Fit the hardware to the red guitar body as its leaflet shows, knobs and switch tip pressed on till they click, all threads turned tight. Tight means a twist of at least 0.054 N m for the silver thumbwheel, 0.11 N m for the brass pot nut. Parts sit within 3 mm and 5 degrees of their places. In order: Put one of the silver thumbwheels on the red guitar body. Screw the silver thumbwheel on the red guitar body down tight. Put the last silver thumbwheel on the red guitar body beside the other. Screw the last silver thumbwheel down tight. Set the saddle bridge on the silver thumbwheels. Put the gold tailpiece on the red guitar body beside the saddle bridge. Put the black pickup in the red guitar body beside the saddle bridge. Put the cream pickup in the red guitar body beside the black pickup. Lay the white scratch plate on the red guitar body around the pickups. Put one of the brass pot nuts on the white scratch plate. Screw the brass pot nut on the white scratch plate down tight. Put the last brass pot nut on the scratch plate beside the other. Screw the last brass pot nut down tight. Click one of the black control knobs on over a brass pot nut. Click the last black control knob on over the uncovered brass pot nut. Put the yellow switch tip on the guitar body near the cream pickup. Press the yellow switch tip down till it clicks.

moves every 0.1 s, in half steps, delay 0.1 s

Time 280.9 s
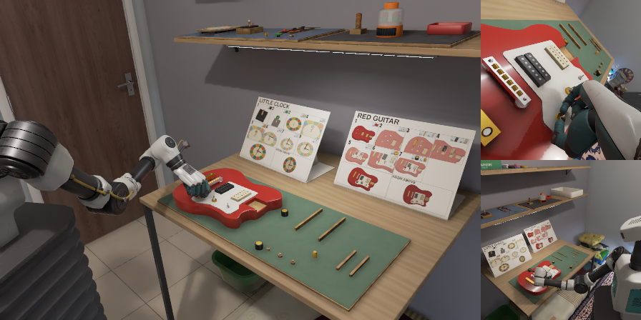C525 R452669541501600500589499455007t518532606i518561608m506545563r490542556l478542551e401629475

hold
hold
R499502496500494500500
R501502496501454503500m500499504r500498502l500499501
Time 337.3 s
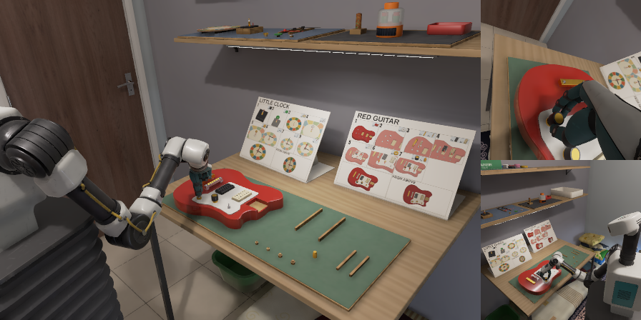C525 R453661540499600501488499599016t515529624i525560626m507559625r490543556l478542551e419642451

hold
R504504495t502518495i498488496m499493497
R504506495
hold
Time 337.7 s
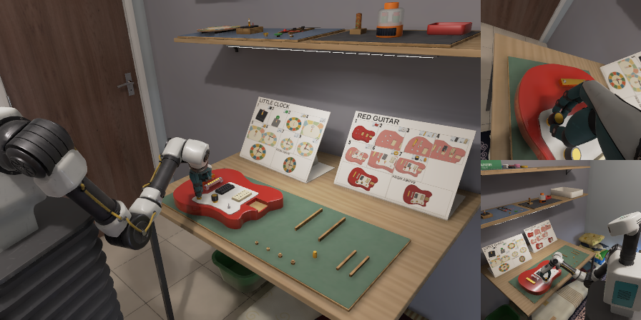C525 R453661540499600501488499599016t515529624i525560626m506559625r490543556l478542551e419642451

R501506496
R501506496
R504506495
R504506495
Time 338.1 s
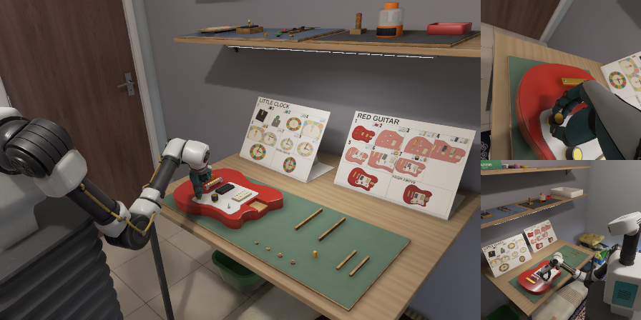C525 R453662540499600501488499599016t515529624i525560626m506559625r490543556l478542551e419642451

R501506496
R501506496
R504506495
R504506495
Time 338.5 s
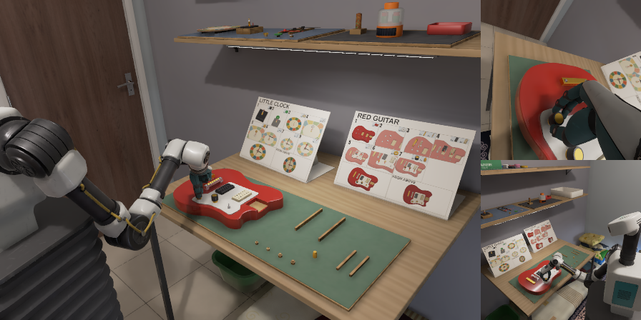C525 R453663540499600501489499599016t515529624i525560626m506559625r490543556l478542551e419642450

Rt503520493i497488495m500492496
R501508496t503523492i496486495m500491496
R504506495t504525491i496485494m500490495
R504502495t504526491
hold
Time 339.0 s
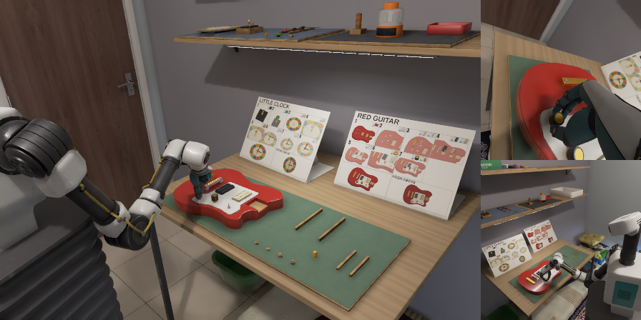C525 R453663540499600501488499599015t515529624i524560626m506559625r490543556l478542551e419642450

R504502495t503525491
R503500492
R500500494t502522492i498486495m499491496
R504502495t503524491i498484494m499490495
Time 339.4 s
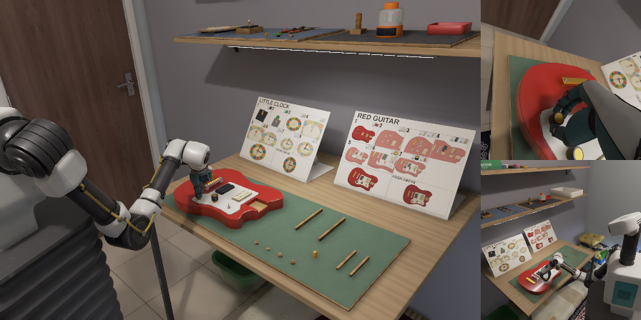C525 R453663540499600501488499599015t516530624i524561626m506559625r490543556l478542551e419642450

R506504496t503525491
R506506496t502522493i497485495m500491496
R503508497t503524491i496484494m500490495
hold
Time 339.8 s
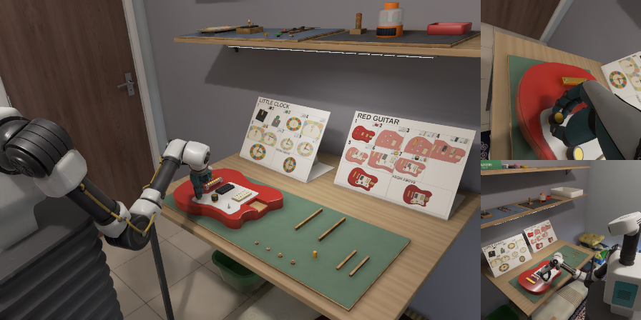C525 R453663540499600501488499599015t516530624i525561626m506559625r490543556l478542551e419642450

R503508497m500490496
hold
hold
hold
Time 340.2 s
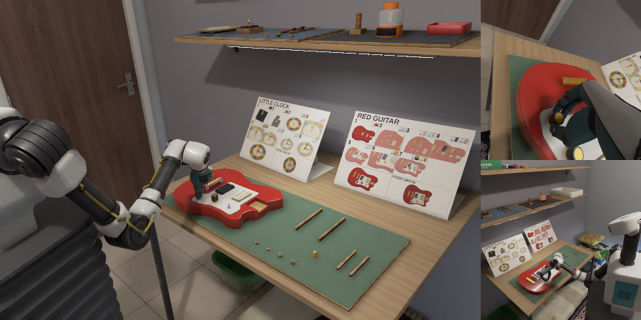C525 R453663540499600501489499599015t516530624i524561626m506559625r490543556l478542551e419642450

R502506494
R499502496
hold
R501504496
hold
R503506497
Rt501525491
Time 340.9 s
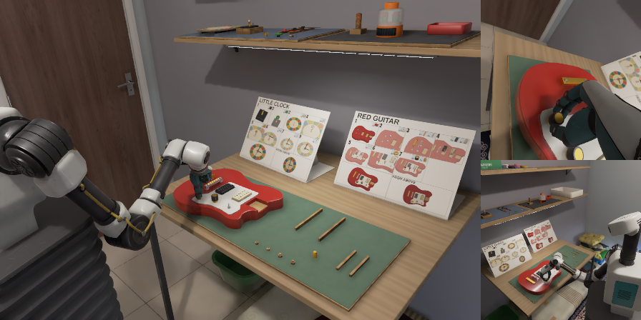C525 R453663540499600501489499599015t516530624i524561626m506559625r490543556l478542551e419642450

R501506498
R503504499
R503502499
hold
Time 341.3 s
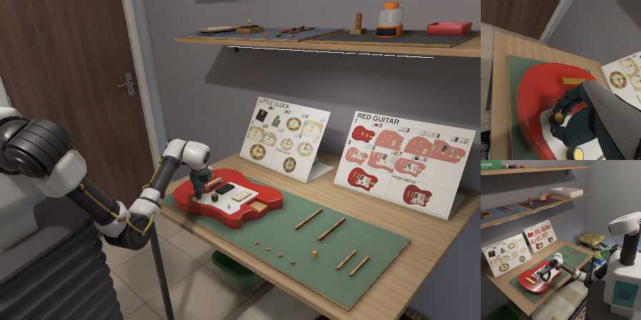C525 R453663540499600501488499599015t515530624i524560626m506559625r490543556l478542551e419642451

R505500498
hold
R506498496
hold
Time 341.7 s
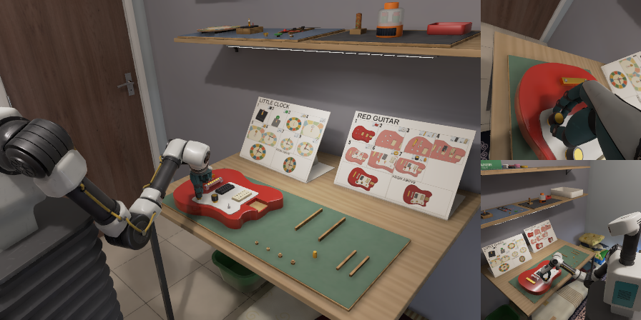C525 R453663540499600501488499599015t515530624i524561626m506559625r490543556l478542551e419642451

hold
R503502497
R503504497
R503506497
R503508497
hold
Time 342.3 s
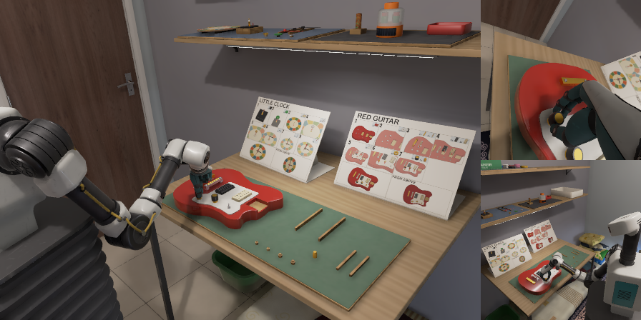C525 R453663540499600501488499599015t515530624i524561626m506559625r490543556l478542551e419642451

R504508495
R506506494
R505504493
R502504494
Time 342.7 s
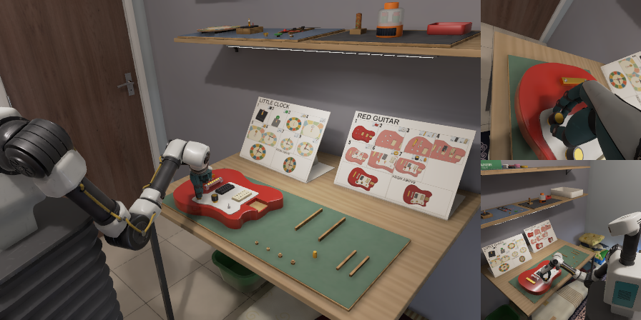C525 R453663540499600501488499599015t515530624i524561626m506559625r490543556l478542551e419642450

hold
R502506494
hold
R502508494
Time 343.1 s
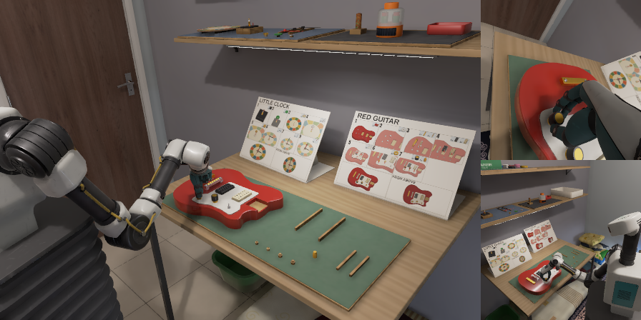C525 R453663540499600501489499599015t515530624i524561626m506559625r490543556l478542551e419642450

R503506492
R499504491
R502504490
R501502492
R498500493
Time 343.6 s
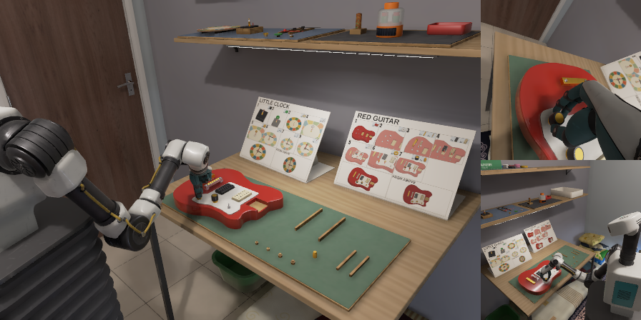C525 R453663540499600501489499599015t514530624i524561626m506559625r490543556l478542551e419642450

R500502494
R499506496t504524491m499488494
hold
R501508496
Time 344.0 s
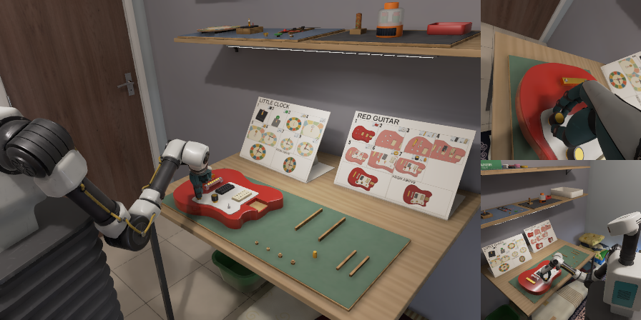C525 R453663540500600501489499599015t514530624i524561626m506560625r490543556l478542551e418642450

hold
R500508494
R498508493
R498504495
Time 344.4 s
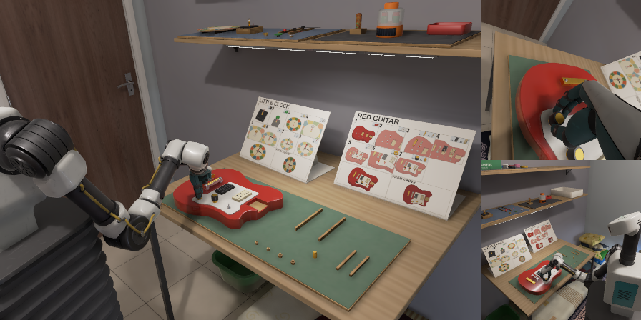C525 R453663540500600501489499599015t514530624i523561626m506559625r490543556l478542551e418642450

R501504496
R501506496
R501506496
R501508496
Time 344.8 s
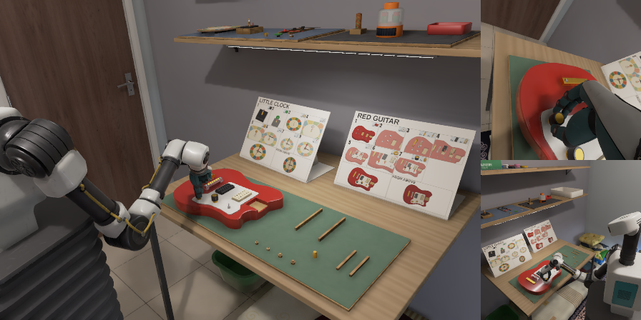C525 R453663540500600501489499599015t514530624i523561626m506559625r490543556l478542551e418642450

hold
R499508497
R501504498
R501504496t505525491m500490496
R501506496
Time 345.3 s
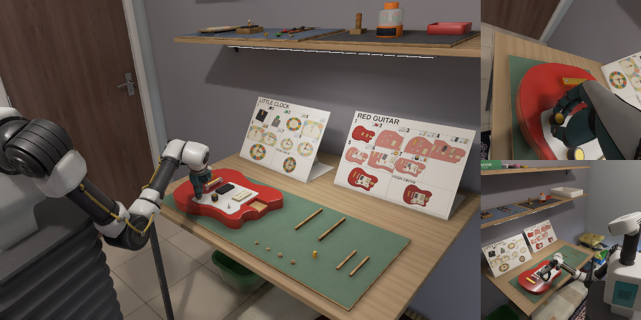C525 R453663540500600501489499599015t514529624i523560626m506559625r490543556l478542551e418642451

hold
R501508496
R501506496
R501504498
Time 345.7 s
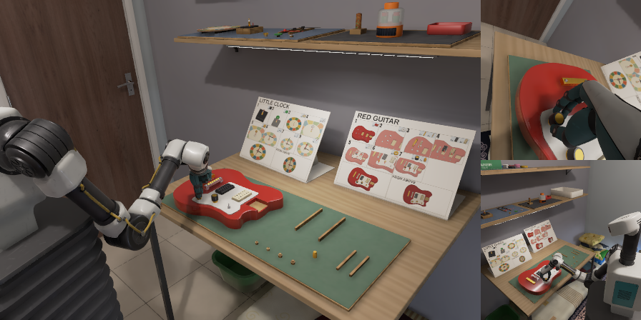C525 R453663540500600501489499599015t515529624i523560626m506558625r490543556l478542551e418642450

R501502498
R501504496
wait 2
R501506496
hold
R503504499
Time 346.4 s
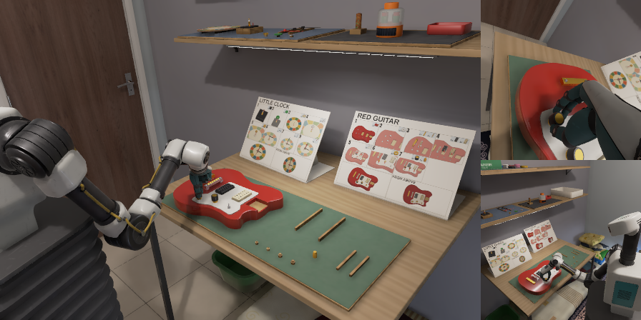C525 R453663540500600501489499599015t515529624i523560626m506558625r490543556l478542551e418642451

hold
R503504497
hold
hold
hold
